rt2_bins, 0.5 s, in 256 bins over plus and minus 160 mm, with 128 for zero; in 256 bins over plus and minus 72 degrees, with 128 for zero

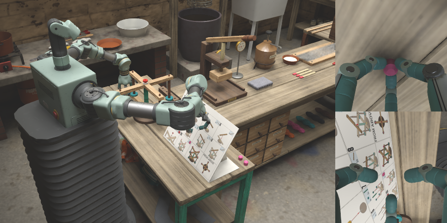R 439 -387 991, -1 0 -100, -68 73 0, 42, tips 0 -29 133, 25 14 133, -25 15 133. L 573 379 779, 0 0 -100, -52 -85 0, 16, tips 0 15 146, 14 -8 146, -15 -8 146. Base. Camera -490 -1278 1959, 54 63 -56, 76 -65 -1

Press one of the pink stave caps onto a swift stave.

0 128 128 128 128 128 128 179 128 128 128 128 128 128 128 128 128 128 128 200 127 129 128 253 128 128 128 128 128 128 128 128 128 128 128 128
